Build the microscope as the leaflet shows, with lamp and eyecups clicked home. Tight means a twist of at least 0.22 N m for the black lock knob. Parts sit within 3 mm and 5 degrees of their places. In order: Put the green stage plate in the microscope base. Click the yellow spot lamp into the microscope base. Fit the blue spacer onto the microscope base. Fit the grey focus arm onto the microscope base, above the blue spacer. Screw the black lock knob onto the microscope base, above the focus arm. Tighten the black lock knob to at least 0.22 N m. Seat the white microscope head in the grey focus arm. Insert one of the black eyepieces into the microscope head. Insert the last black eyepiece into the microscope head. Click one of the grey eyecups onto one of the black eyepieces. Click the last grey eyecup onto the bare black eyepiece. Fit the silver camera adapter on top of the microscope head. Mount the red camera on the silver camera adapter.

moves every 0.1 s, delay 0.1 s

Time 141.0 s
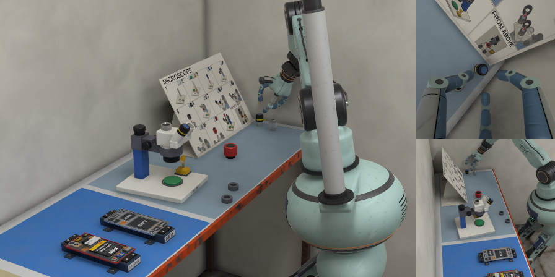C522 R556710861457583536524472593049t500467646i528516647m472516647e573607769

R492516498
R489523502
R487525508
R489522509
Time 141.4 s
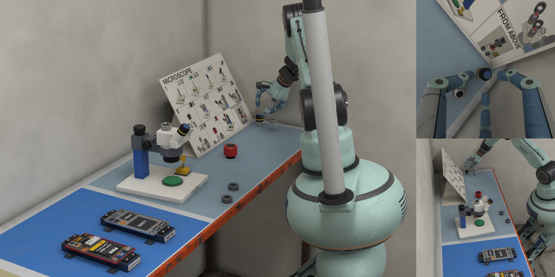C522 R552718862457583536523472593049t500467646i528516647m472516647e570613772

R492516506
R495507503
R498502501
hold
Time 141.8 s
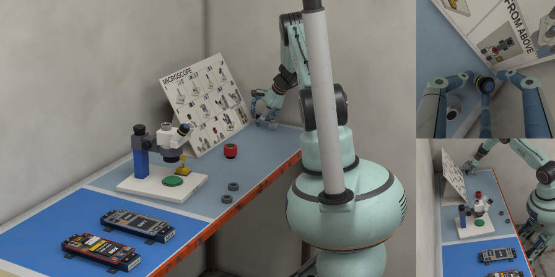C522 R549723864457583536523472593049t500467646i528516647m472516647e569617774

Rt500505500i496498500m505497500
hold
Rt500505500i496498500m505497500
Rt500505500i496497500m505497500
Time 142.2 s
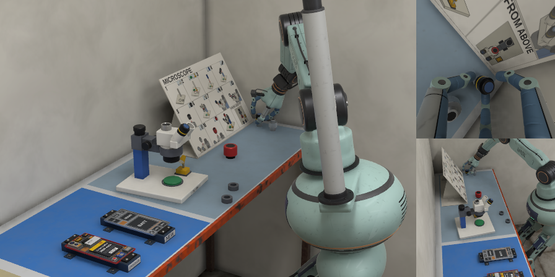C522 R549723864457583536523472593040t500472646i524514647m476514647e569617774

Rt500504500i496497500m505497500
Rt500504500i496497500m505497500
Rt500505500i496498500m502499500
Rt500499500i495498500m500500499
